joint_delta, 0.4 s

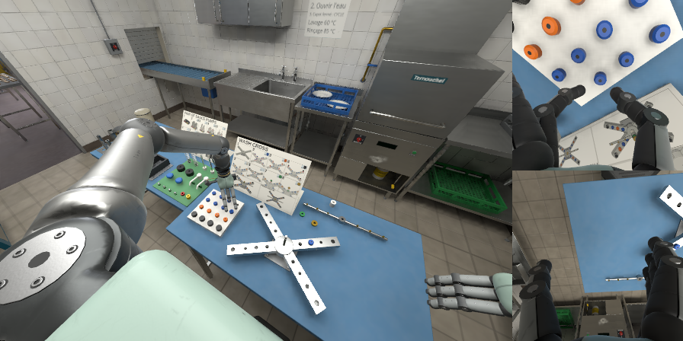R joints 140 62 -133 131 -78 17 62, 397 -322 335, 0 0 -100, 0 100 0, 126, tips 0 -75 145, 23 74 147, 0 74 147, -23 74 147. L joints 87 52 -123 72 -56 13 -21, 537 450 74, -4 -6 -100, 70 71 -7, 33, tips 0 27 145, 23 -103 129, 0 -24 146, -23 -100 131. Torso joints 912. Base. Head 30 43. Camera 127 42 783, 63 37 -69, 50 -86 0

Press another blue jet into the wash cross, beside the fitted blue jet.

Rt500500500i500500500m500500500r500500500 L465485502472528501497495t500499500i500500499m500502500r500497497 B500500500
